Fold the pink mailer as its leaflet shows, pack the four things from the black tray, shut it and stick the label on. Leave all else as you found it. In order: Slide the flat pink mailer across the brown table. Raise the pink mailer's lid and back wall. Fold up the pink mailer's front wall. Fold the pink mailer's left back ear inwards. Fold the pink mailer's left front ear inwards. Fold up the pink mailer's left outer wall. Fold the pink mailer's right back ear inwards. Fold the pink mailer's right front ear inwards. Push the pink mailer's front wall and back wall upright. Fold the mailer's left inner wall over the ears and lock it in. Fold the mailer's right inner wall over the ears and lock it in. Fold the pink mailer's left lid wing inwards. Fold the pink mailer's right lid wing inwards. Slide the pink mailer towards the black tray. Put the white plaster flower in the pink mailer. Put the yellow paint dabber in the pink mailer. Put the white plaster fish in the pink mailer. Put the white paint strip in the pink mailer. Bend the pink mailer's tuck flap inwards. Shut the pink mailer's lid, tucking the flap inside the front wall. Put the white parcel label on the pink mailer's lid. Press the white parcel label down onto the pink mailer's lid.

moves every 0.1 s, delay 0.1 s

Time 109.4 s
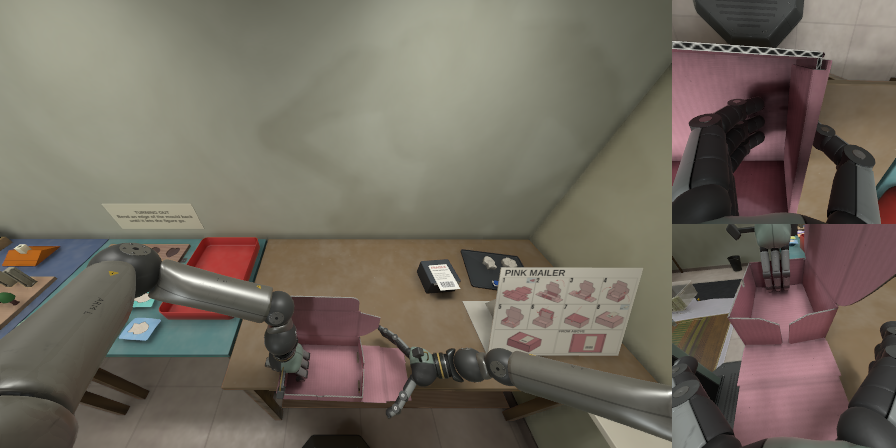C541 R532684302407537507507498600126t500398625i523601630m500602629r477602629e631595258 L464694305495600501400495504046t500534645i523469646m500470646r477469646e407579309 E500541

Li500490502m500488502r500488502
Rt500501501i500500501m500499501r500499501 Li500489502m500488502
Rt500507507i500494506m500493506r500492506 Lm500487502
Rt500516514i500483512m500483512r500482512 Lr500488502
Rt500523517i500476515m500477514r500477514
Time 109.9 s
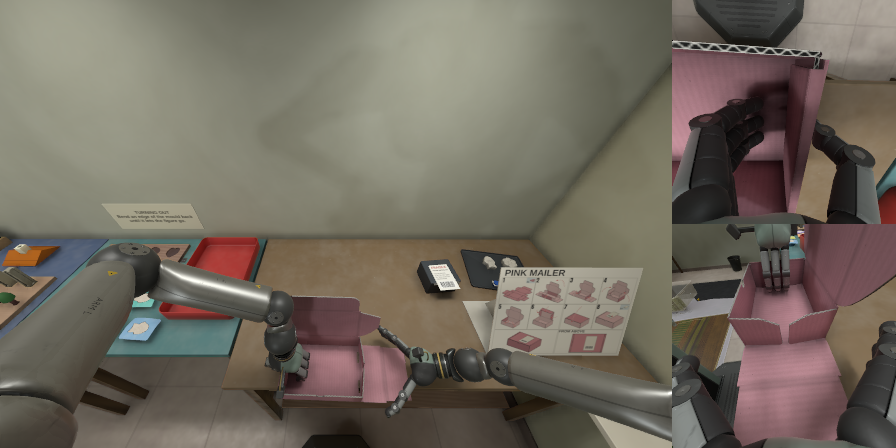C541 R532684302407537508507498600126t500403631i523595635m500595635r477594635e631595258 L464694305495600500400495504047t500534645i523468647m500469646r477468646e407579309 E500541

Rt500521515i500479512m500479512r500480512 Li500489502m500487502r500488503
Rt500515509
Lr500488502
Li500490501r500488502
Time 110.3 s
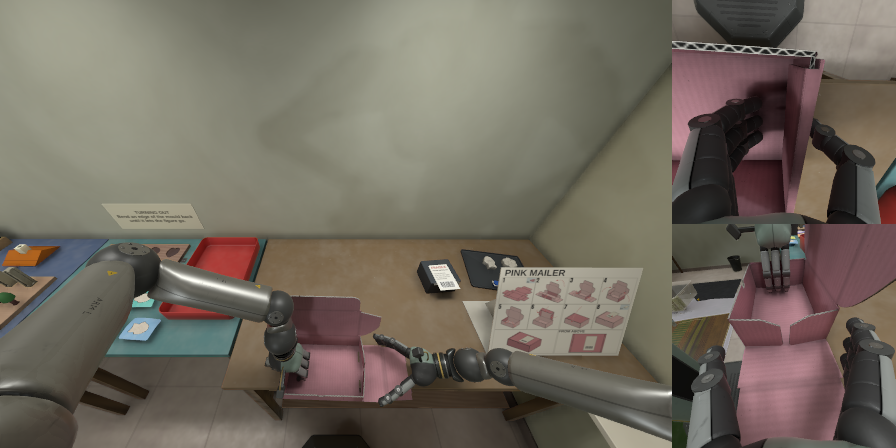C541 R532684302407537508507498600126t500422644i523576646m500576646r477576646e631595258 L464693305495600501400495504049t500534645i523467647m500467647r477467647e407579309 E500541

Ri500499500
R502498500t500504500i500496500m500496500r500496500 Li500491501
R507496499t500507500i500493500m500493500r500493500e503493502 Lm500489501
R511495499t500509500i500491500m500491500r500490500e505491501 Li500492501
R512495500t500510500i500490500m500490500r500490500 Lr500490501
